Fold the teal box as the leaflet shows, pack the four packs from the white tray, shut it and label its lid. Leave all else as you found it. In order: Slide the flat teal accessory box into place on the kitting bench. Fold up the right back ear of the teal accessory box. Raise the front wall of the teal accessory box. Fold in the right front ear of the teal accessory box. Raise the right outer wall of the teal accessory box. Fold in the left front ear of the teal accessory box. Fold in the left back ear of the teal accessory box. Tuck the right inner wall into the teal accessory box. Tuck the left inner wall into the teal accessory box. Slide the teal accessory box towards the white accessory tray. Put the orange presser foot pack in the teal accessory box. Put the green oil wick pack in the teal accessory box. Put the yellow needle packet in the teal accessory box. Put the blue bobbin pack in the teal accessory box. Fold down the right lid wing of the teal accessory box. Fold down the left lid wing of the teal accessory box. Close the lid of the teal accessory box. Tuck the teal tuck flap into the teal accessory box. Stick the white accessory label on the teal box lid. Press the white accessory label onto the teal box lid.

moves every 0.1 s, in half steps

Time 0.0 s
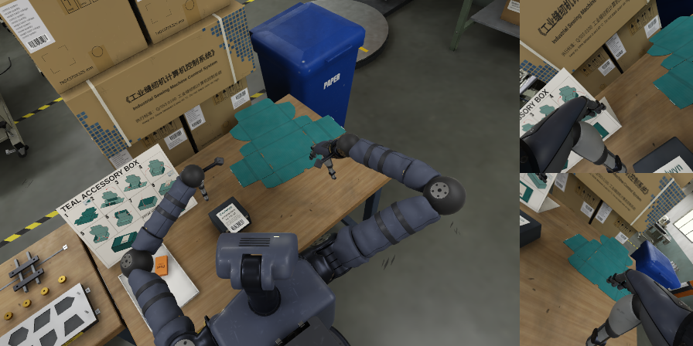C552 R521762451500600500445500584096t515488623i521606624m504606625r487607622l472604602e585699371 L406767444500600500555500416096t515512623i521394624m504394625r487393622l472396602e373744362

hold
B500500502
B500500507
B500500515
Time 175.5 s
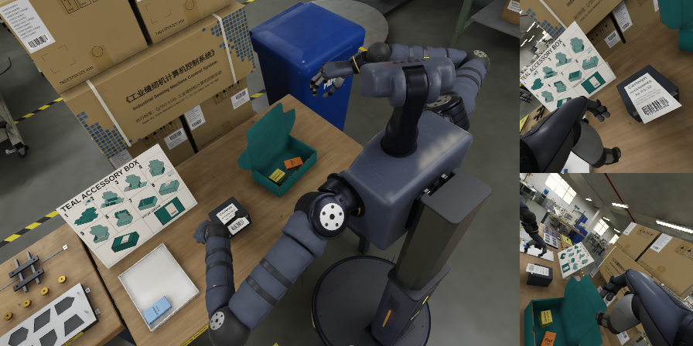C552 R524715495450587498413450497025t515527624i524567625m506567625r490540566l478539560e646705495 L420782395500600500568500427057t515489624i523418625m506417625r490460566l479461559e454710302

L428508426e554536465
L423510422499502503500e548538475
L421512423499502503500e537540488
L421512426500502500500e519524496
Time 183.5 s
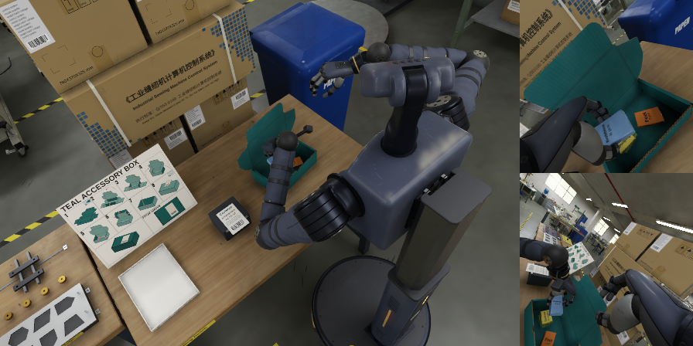C552 R524716495450587499413450497025t515527624i524567625m506567625r490540566l478539560e646705495 L483775479501600500553500415043t516483624i523425625m506425625r490457556l478458550e472760386

L555526588
L549538585501502502500
L543546575e536488551
L525532543502502499500
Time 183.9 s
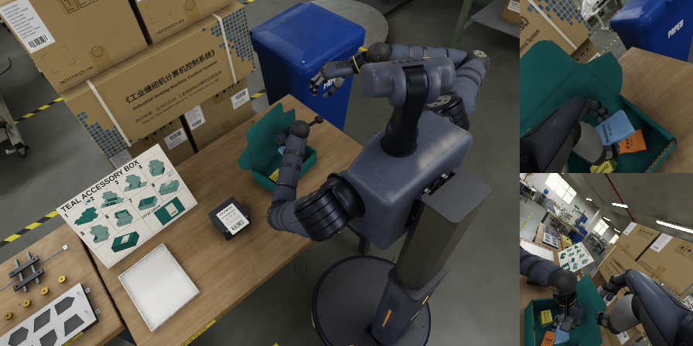C552 R524716495450587499413450497025t515527624i524567625m506567625r490540566l478539560e646705495 L493783497500600500552500415043t516483624i523425625m506425625r490457556l478458550e481757400

L505510513
L497502499
hold
L499506498
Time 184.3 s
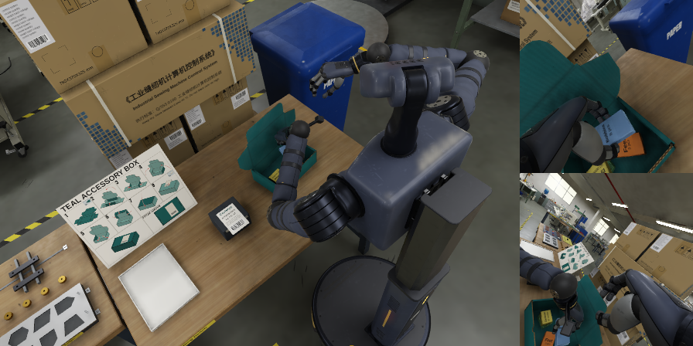C552 R524715495450587499413450497025t515527624i524567625m506567625r490540566l478539560e646705495 L493784497501600501552500414043t516483624i523425625m506425625r490457556l478458550e482757401

L500536500t500488498i500506499
L498566501499500503500
L498572501
L500562500
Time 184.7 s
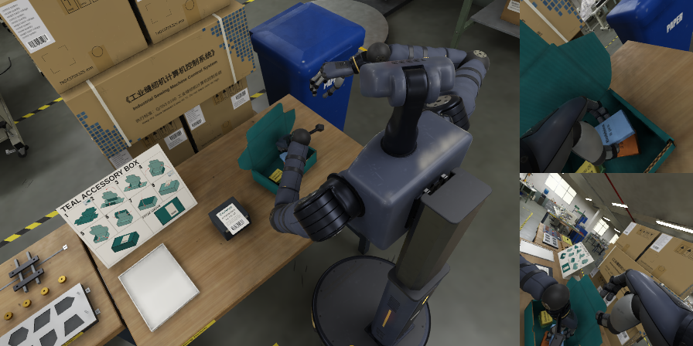C552 R524716495450587498413450497025t515527624i524567625m506567625r490540566l478539560e646705495 L493797498499600500552501414043t515483624i524425625m506425625r490457556l478458550e484759399

L500548500
L500532500
L500516500
hold
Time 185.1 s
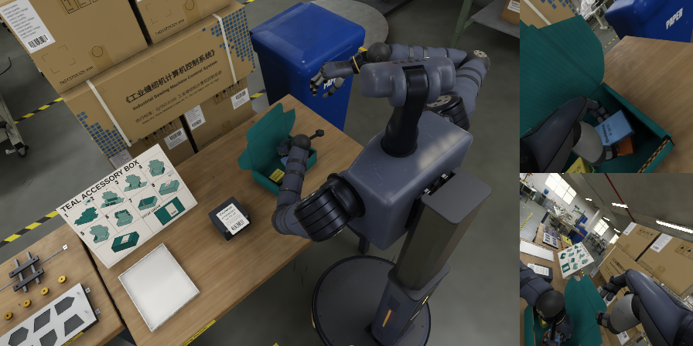C552 R524715495450587499413450497025t515527624i524567625m506567625r490540566l478539560e646705495 L493803498499600501552501414043t515483624i524425625m506425625r490457556l478458550e485760398

hold
hold
R493514520487508501500t500498500i500502500m500502500 Lt500491499i500504500m500504499
R488528539473514501500 Lt500497500i500501500m500502500
R486534545467516503500t500498500m500502500 Lt500501500i500499500m500499500
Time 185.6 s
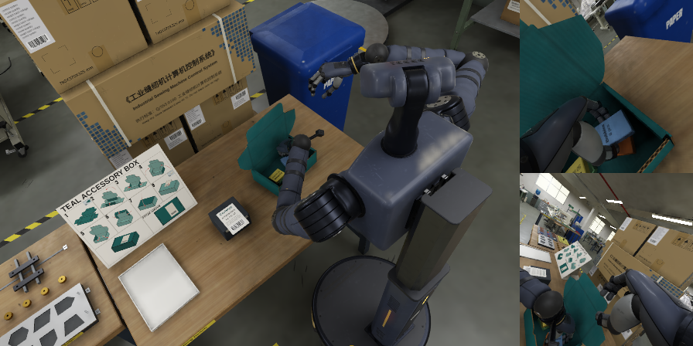C552 R523718499449586493414450507028t515525624i524568625m506568625r490540566l478539560e645707495 L493803498500600501552501414044t515483624i524424625m506424625r490457556l478458550e485760398

R486536545466518501500 L499496498t500502500i500498500m500498500
R488538544466518501500 L499458498t500503500i500497500m500497500
R488540544469518502500 L498416497t500504500i500496500m500496500e482486513
R490540543469518502500 L493402488502498496500i500496500m500496500r500502504l500502504e475486505
